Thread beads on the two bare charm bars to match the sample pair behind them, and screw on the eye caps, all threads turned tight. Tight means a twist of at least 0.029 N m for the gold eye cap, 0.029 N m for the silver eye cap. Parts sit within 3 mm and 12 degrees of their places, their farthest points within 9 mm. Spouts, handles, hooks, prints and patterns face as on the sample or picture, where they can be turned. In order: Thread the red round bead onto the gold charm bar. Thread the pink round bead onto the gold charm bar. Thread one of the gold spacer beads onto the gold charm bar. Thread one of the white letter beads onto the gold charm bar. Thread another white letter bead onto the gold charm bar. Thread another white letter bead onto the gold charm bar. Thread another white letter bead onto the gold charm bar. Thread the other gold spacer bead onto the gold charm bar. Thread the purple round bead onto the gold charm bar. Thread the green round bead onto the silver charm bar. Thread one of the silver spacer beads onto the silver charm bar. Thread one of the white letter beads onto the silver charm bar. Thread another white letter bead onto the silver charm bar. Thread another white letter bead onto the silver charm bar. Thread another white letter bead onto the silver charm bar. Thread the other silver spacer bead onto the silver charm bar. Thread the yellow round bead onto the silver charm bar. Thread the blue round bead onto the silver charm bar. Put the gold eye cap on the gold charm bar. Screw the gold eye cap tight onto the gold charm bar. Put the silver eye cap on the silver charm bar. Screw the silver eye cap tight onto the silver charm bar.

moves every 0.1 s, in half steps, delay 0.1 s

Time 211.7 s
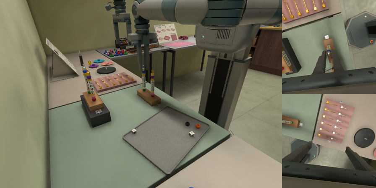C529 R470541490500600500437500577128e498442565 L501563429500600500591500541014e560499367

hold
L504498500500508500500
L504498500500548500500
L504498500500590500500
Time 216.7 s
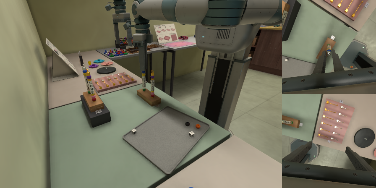C529 R470541490500600500437500577128e498442565 L502562429500600500515500599021e560498367

L502498500500366500500
L504498500500366500500
L504498500500366502500
L504498500500366502500e500508500
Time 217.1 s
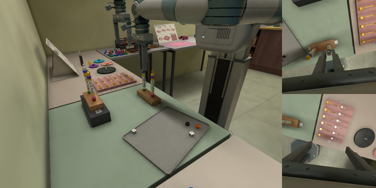C529 R470541490500600500437500577128e498442565 L502562429500600500431500573021e560498367

L502498500500366500500
L502498500502366500500
L502496502500364500500
L504498500500364500500
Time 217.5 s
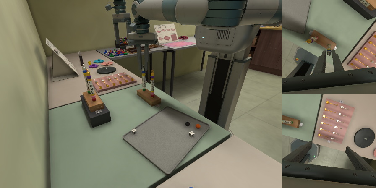C529 R470541490500600500437500577128e498443565 L502562429500600500401500510021e560499366

L504498500500366500500
L504498500500366500500
L502498500500366500500
L502498500500366500500
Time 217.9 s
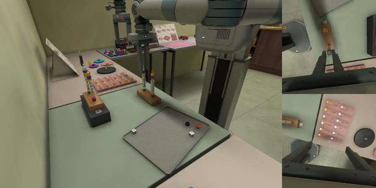C529 R470541490500600500437500577128e498443565 L502562429500600500424500435021e560498367

L502498500500366502500
L504498500500366502500
L504498500500366500500
L504498500500364500500
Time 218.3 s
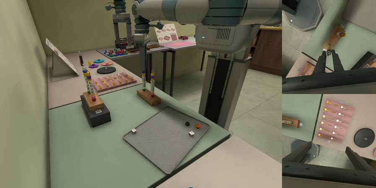C529 R470541490500600500437500577128e498443565 L502562429500600500505500400021e560498366

L502498500500364500500
L502498500500366500500e496508504
L502498500500366500500
L504498500500366500500
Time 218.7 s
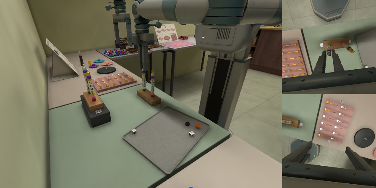C529 R470540490500600500437500577128e498442565 L502562429500600500569500428021e560499366

L504498500500366500500
L504498500500366500500
L502498500500366500500
L502498500500382500500
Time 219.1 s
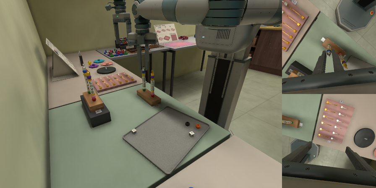C529 R470541490500600500437500577128e498442565 L502562429500600500600500510021e560499366

L502498500500412500500
L504498500500448500500
L504498500500474500500
hold
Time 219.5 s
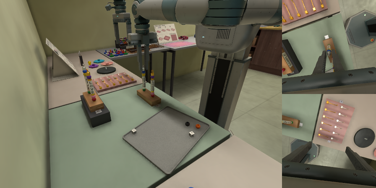C529 R470541490500600500437500577128e498442565 L502562429500600500591500541021e560498366

hold
L502498500500500500487
hold
hold
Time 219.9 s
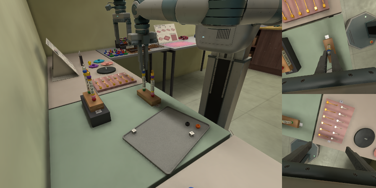C529 R470541490500600500437500577128e498442565 L502562429500600500591500541014e560498366

hold
L504498502500526500500
L504498502500570500500
L504498502500608500500
L504498502500628500500
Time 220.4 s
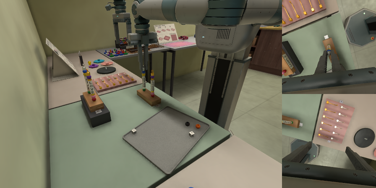C529 R470541490500600500437500577128e498442565 L502562429500600500600500509014e560498367

L504498502500636500500
L504498502500638500500
L504498502502638500500
L504498502502638500500
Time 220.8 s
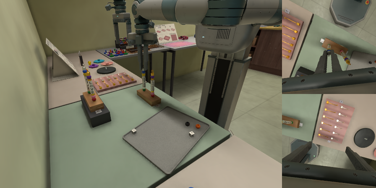C529 R470541490500600500437500577128e498442565 L502562429500600500581500441014e560498367

L504498502500636500500
L504498502500636500500
L504498500500638500500
L504498500500638500500
